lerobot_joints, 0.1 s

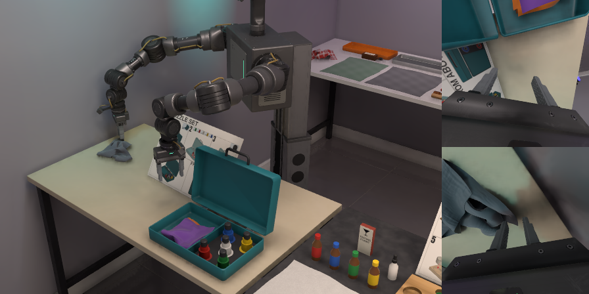R joints 83 23 -112 57 -66 7 -58, 625 -299 43, 0 0 -100, 8 -100 0, 30. L joints 100 41 -117 107 -68 1 71, 499 312 146, 0 0 -100, 99 12 0, 72. Torso joints 792. Base. Camera 791 2110 1230, -23 -85 -47, -96 27 -2
{"right_j1.pos": 82.7, "right_j2.pos": 23.4, "right_j3.pos": -111.6, "right_j4.pos": 57.4, "right_j5.pos": -65.7, "right_j6.pos": 7.0, "right_j7.pos": -57.6, "right_grip.pos": 28, "left_j1.pos": 100.4, "left_j2.pos": 41.2, "left_j3.pos": -117.5, "left_j4.pos": 106.6, "left_j5.pos": -68.3, "left_j6.pos": 1.5, "left_j7.pos": 70.8, "left_grip.pos": 66, "t1.pos": 791.5, "forward.pos": 0.0, "left.pos": 0.0, "turn_left.pos": 0.0}

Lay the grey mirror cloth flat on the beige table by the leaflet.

{"right_j1.pos": 80.8, "right_j2.pos": 22.3, "right_j3.pos": -112.2, "right_j4.pos": 54.8, "right_j5.pos": -64.1, "right_j6.pos": 7.1, "right_j7.pos": -58.7, "right_grip.pos": 28, "left_j1.pos": 100.4, "left_j2.pos": 41.2, "left_j3.pos": -117.5, "left_j4.pos": 106.6, "left_j5.pos": -68.3, "left_j6.pos": 1.5, "left_j7.pos": 70.8, "left_grip.pos": 66, "t1.pos": 791.6, "forward.pos": -0.1, "left.pos": 0.0, "turn_left.pos": 0.0}
